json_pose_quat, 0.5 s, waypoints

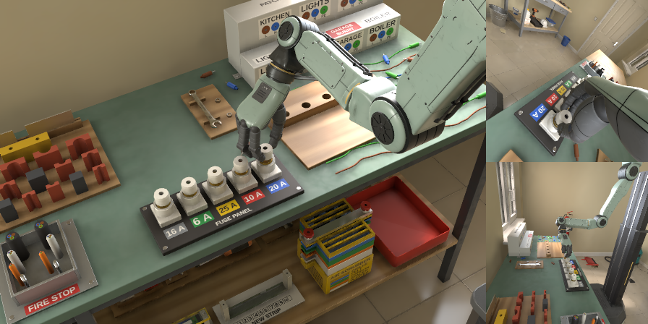R 522 112 90, -1 -1 -100, -21 98 0, 26, tips 19 33 148, 31 78 150, 8 78 149, -13 48 78. Base. Camera -283 536 975, 64 -29 -71, -47 -88 -6
{"arm": {"position": [0.522, 0.112, 0.090], "rotation": [0.004, 0.107, -0.994, 0.003], "gripper": 0.026, "thumb": [0.019, 0.033, 0.148], "index": [0.031, 0.078, 0.150], "middle": [0.008, 0.078, 0.149], "ring": [-0.013, 0.048, 0.078]}, "base": [0.000, 0.000, 0.000]}

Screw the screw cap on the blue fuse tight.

{"arm": {"position": [0.520, 0.112, 0.089], "rotation": [0.001, -0.312, -0.950, 0.000], "gripper": 0.009, "thumb": [0.023, 0.055, 0.142], "index": [0.030, 0.069, 0.147], "middle": [0.007, 0.069, 0.146], "ring": [-0.013, 0.048, 0.071]}}
